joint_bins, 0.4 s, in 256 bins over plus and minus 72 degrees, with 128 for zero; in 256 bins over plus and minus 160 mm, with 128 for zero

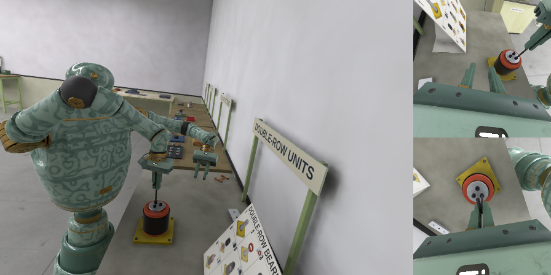R joints 135 -8 -127 94 153 -63 163, 396 55 210, 1 1 -100, -95 -30 -1, 5. L joints 59 69 -54 107 132 -61 -31, 490 229 224, 29 -77 -57, -94 -35 -1, 30. Torso joints 369. Base. Camera 912 -508 667, -47 83 -29, 84 52 13

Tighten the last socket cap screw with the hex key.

114 137 144 128 112 110 74 1 128 128 128 128 128 128 128 69 128 128 128 128
